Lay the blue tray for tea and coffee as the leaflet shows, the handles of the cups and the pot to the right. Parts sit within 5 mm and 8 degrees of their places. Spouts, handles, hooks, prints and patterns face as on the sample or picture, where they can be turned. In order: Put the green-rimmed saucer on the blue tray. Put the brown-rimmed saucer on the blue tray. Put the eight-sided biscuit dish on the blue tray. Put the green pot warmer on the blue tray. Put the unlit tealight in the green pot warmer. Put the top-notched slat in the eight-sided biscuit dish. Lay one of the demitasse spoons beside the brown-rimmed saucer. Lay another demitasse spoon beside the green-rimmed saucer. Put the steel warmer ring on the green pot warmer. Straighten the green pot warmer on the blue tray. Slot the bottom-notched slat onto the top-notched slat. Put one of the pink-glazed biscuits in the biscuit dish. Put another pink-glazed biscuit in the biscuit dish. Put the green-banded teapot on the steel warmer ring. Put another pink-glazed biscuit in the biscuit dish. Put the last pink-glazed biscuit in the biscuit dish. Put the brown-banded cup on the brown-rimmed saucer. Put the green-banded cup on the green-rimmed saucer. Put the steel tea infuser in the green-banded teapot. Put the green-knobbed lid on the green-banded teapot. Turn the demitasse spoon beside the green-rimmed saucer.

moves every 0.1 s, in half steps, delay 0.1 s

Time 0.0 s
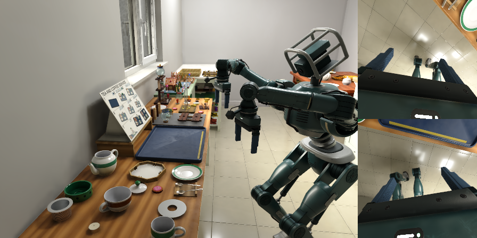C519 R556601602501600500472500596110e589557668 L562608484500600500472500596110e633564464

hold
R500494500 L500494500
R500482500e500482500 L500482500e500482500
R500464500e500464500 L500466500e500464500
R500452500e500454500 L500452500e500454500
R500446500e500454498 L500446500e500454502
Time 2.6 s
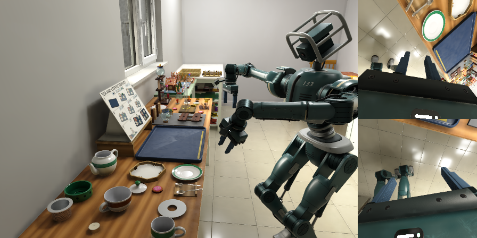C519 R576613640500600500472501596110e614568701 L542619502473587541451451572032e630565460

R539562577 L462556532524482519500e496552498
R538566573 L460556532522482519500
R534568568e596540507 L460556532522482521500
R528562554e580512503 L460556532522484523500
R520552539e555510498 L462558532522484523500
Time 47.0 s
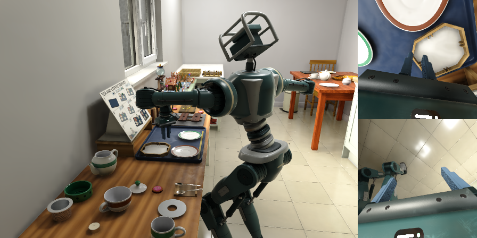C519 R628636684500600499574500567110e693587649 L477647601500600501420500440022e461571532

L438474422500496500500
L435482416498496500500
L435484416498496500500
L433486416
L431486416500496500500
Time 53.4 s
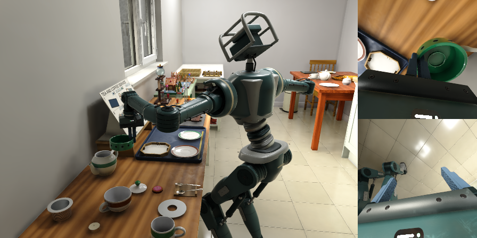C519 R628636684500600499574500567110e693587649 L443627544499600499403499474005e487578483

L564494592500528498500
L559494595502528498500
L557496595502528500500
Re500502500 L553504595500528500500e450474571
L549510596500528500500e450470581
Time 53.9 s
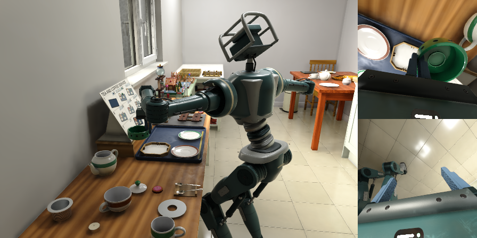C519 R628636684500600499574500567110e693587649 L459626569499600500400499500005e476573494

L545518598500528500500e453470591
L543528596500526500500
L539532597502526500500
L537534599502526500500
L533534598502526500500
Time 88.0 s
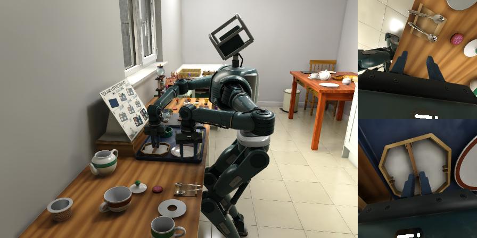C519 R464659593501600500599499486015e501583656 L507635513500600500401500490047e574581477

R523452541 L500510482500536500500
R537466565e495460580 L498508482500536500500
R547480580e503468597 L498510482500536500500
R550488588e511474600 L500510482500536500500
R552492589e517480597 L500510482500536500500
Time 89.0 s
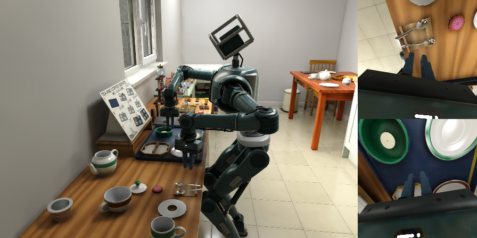C519 R485644631500600499599500485015e507569700 L507641502500600500418500557018e577580478

R554494591 L500510482500536500500e504496500
R552494591 L500510482500536500500e506498501
R552492591 L498510482500536500500e502500500
R552492591 L498510482500536500500e502500500
R552492593 L500510482500536500500e504498500
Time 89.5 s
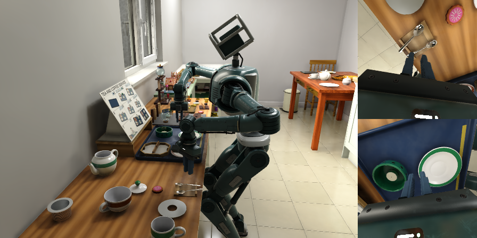C519 R500642655501600499599499485015e524566723 L507644497500600500441500581018e579580478

R552494591 L500510482500534500500e504500500
R552494591 L498512482498536500500
R548492592 L498514482498536500500
R543492596 L498514482500534500500
R543494596 L500514486500530500500
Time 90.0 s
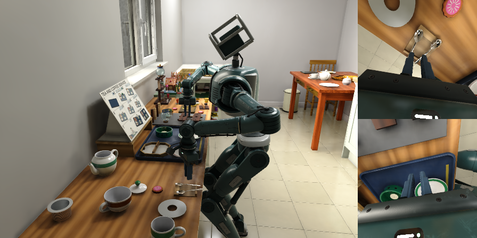C519 R513640680500600499599499486015e554568741 L507647492500600500472500596018e579579478

R543494596 L499512490500522500500
R548492592 L501506494500512500500
R554492589
R561492586
R561492582e609538466
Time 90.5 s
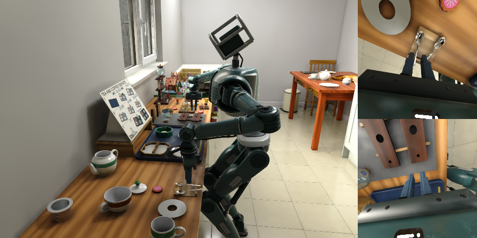C519 R526638705501600499599499486015e590576744 L506649490500600500488500599018e578578478

R552494568e587536466
R540496553 Le502504500
R523498531
R507498511
hold
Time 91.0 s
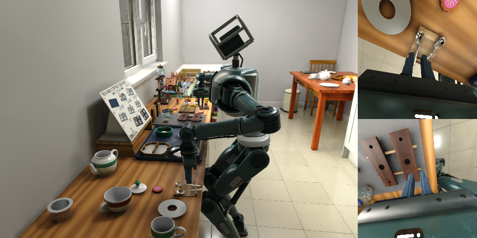C519 R538636721501600499599499486015e611584736 L507649490500600500488500599018e579579478

hold
hold
hold
L500516500
L498530498500502500500
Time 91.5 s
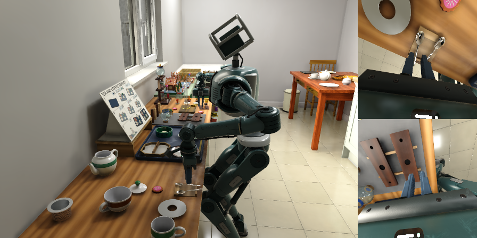C519 R538636721501600499599499486015e611584736 L506650490500600500488500599018e579579478

L500538498
L500538500
L500532500
L500526500e494506499
L500522500
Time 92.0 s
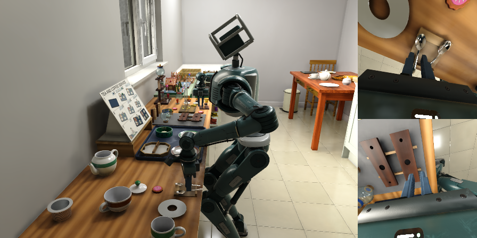C519 R538636721501600499599499486015e611584736 L506659490500600500489500599018e575578477

L500516500
L500510500
hold
hold
hold
L500498500500500500482
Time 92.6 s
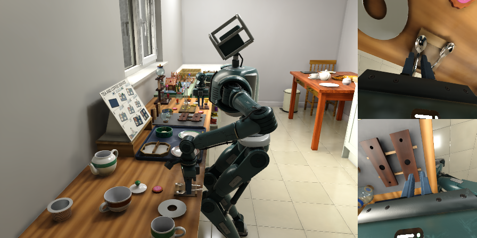C519 R538636721501600499599499486015e611584736 L506662490500600500489500599018e574579477

hold
L500500500
hold
hold
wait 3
L500478502
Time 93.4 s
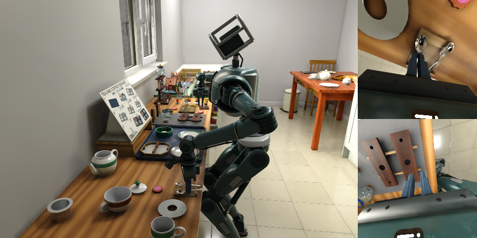C519 R538636721501600499599499486015e611584736 L506662490500600500489500599005e574579477

L501454510
L503452530500502500500
L502462553
L501478579500504500500e484506498
L503490597500508502500
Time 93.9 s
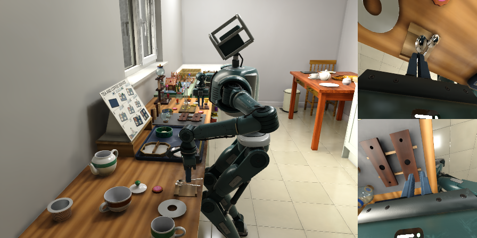C519 R538636721501600499599499486015e611584736 L506652498500600500490500599005e576578478

L500498605500508502500
L496500606500506500500
L488500605502506500500
L480500604502508502500
L474500604502508502500
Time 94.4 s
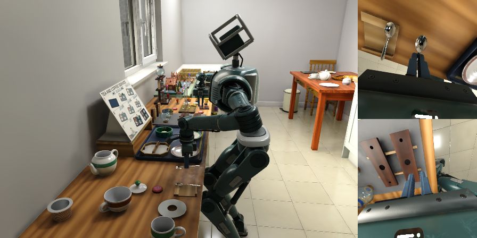C519 R538636721501600499599499486015e611584736 L505652526499600499497501600005e560577476

L472498603502506502500
Re502500500 L478498604500506502500e368486541
L486498605500506500500
L496498604502506500500
L508500606502506500500
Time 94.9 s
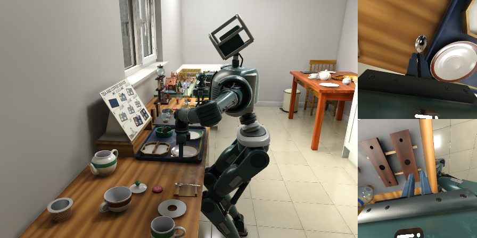C519 R538636721501600499599499486015e611584736 L499651554497600499503501600005e525574485

L518500605502506502500
L524500603502506502500e405502594
L533498600500506502500
L535498599500506502500
L531500600502506500500
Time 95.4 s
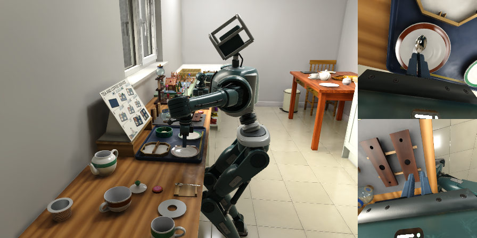C519 R538636721501600499599499486015e611584736 L505651582495600499508501600005e498574508

L523502601502508500500
L515508596502508500500
L508512584e475512592
L502514557502504500500
L501516530
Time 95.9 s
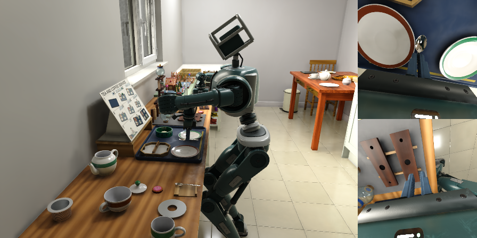C519 R538636721501600499599499486015e611584736 L509653607495600500514500599005e485579537

L501512512
hold
hold
hold
L498512500
L496526500498498500500
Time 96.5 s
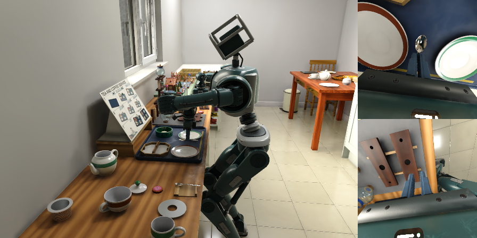C519 R538636721501600499599499486015e611584736 L509655609495600501515500599005e484580542

L498530498
L500528498
L500524500
L500518500
L500510500
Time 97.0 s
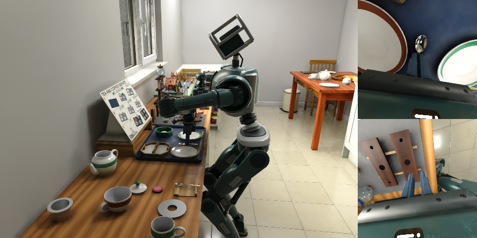C519 R538636721501600499599499486015e611584736 L509662609495600500514501599005e485585543

hold
hold
L500504500500500498510
L500504500500500498509
hold
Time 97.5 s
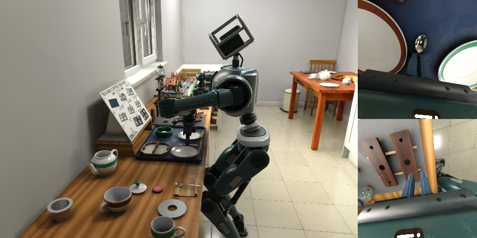C519 R538636721501600499599499486015e611584736 L509663609495600500514500599010e485585543

hold
hold
hold
L500474500
L500448498500500500504
L499438490
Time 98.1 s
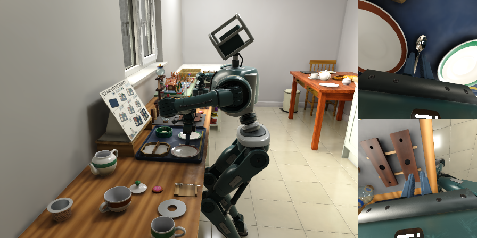C519 R538636721501600499599499486015e611584736 L509659609496600500514500599014e485584542

L499442476
L498456451498500500500
L494476427496502500500
L486490408494502499500
L479498399494502499500
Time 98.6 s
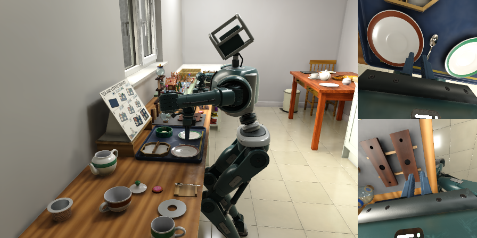C519 R538636721501600499599499486015e611584736 L508648596496600499515502599018e487576531

L471502400494502499500
L465502401494502501500e560484402
Re498496502 L465500399494502501500e565484409
L470500398494502499500
L476500397494500499500
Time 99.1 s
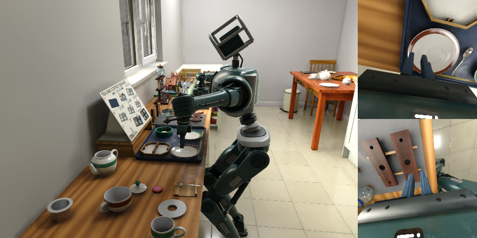C519 R538636721501600499599499486015e611584736 L500648569495600494517507598018e502572503

L484502395494500499500
L492500396494502499500
L498502395494502499500
L508502394494502501500
L516500395494502501500
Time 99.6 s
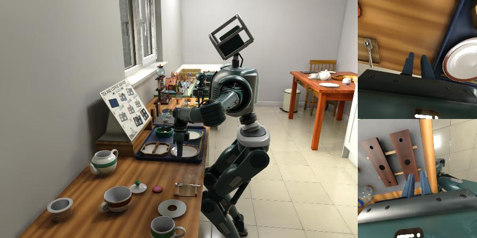C519 R538636721501600499599499486015e611583736 L498648541496599490517511598018e528573483

L522500398494502499500
L526502398494502499500
L524502398494502499500e612518493
L517502401494500499500e597516499
L508502414494500499500e568514504
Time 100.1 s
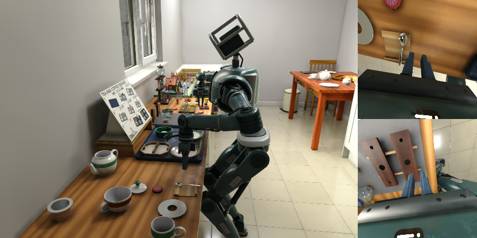C519 R538636721501600499599499486015e611583736 L504649513496599485519515597018e561578476

L502500432494502499500
L498500462
L500500486
hold
hold
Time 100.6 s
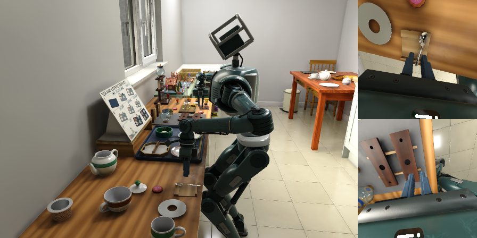C519 R538636721501600499599499486015e611583736 L505649501497598483520518596018e572580477

L500516502
L500532504
L500538502
L500538502
L500534500
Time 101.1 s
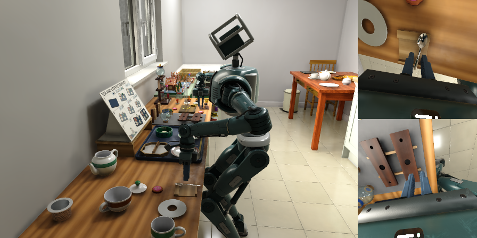C519 R538636721501600499599499486015e611583736 L505655501497598482520518596018e569579477

L500528500
L498522500
L500516502
L500508500
hold
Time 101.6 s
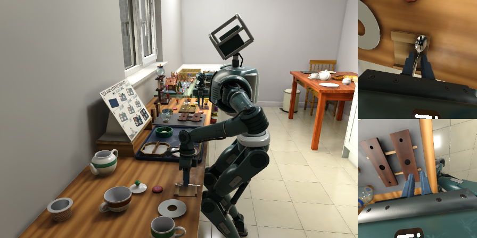C519 R538636721501600499599499486015e611583736 L504662502497598482520518596018e566578476

hold
hold
L500500500502500500482
hold
hold
hold
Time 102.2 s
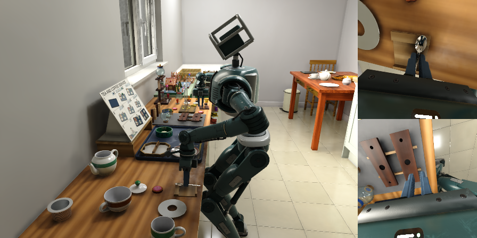C519 R538636721501600499599499486015e611583736 L504662502496599483520517597007e566578476

hold
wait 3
L500486500
L500472500
L500466500
L500468500
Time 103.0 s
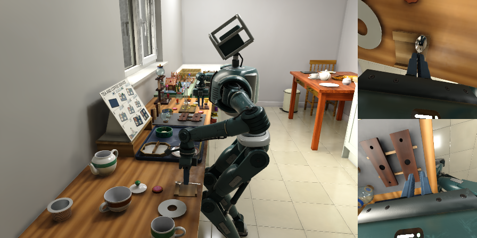C519 R538636721501600499599499486015e611583736 L504659502496599483520517597005e567578476

L500470500
L500474500
L500484500
hold
hold
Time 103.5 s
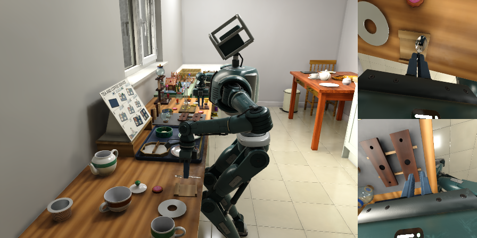C519 R538636721501600499599499486015e611583736 L504652502496599483520517597005e570578477

hold
B500499500
B500494500
B500488500
B500481500
B500475500
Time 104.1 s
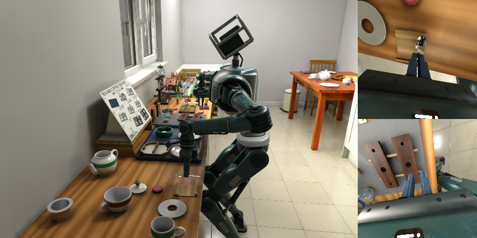C519 R538636724501600500599499486015e611583739 L505652505497599483520517597005e570578479

B500470500
B500468500
B500466500
B500465500
B500466500
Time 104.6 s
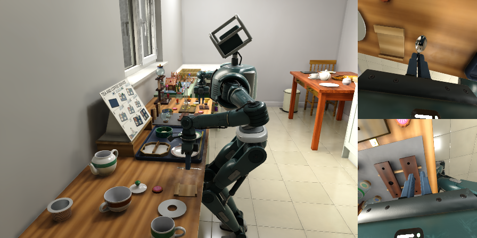C519 R541636741501600499599499486015e613583754 L507652521496599483520517597005e573578495

B500469499
B500472499
B500476500
B500482500
B500488500
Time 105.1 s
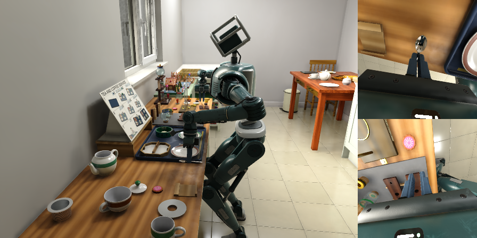C519 R543636756501600499599499485015e616583771 L509651537496598483520517596005e575578511

hold
hold
hold
hold
hold
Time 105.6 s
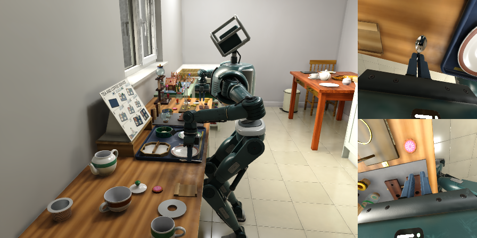C519 R543636758501600499599499485015e616583773 L510652539496599483520517596005e575578514

L501498542
L500496585
L492496602502498500500
L482498601
L479498598502498500500
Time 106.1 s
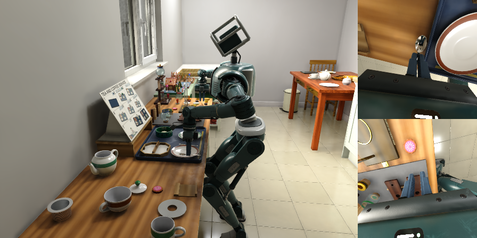C519 R543636758501600499599499485015e616583774 L508651556496599484519517597005e564577513

L477498598
L480498600502498502500e375488538
L488498601e380488549
L496498600e386492559
L504498601502500500500e393494570
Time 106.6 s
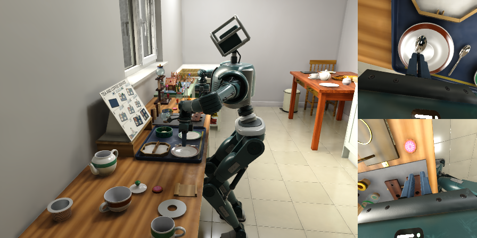C519 R543636758501600500599499485015e616583774 L503651583495599484518517597005e531574522

L515500600504498500500e405498574
L525500599
L533500596
L537500595502500502500
L537500595502498502500
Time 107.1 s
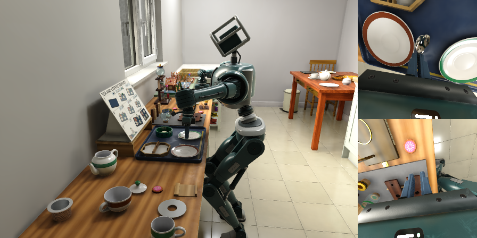C519 R543636758501600499599499485015e616583774 L509650609495599485517515597005e505575543

L533500596
L523500597502498500500e457514614
L515500598e467510609
L510500602e476508606
L508502602502498500500
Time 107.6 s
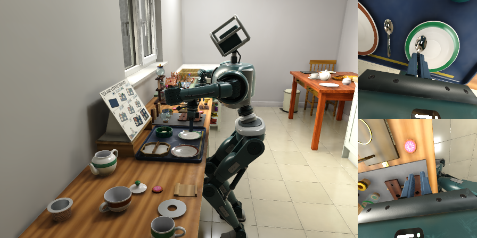C519 R543636758501600500599499485015e616583774 L515650636494599486515515598005e491579573

L506506601
L507508599504500502500
L506512591504500502500
L505518575
L504522549
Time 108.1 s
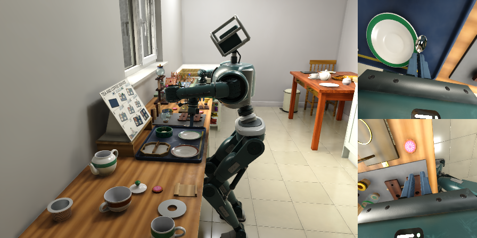C519 R543636758501600499599499485015e616583774 L517653662493599487514514598005e490583600

L501522526
L499514510
hold
L500500500
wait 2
L500508500
L502518498500498500500
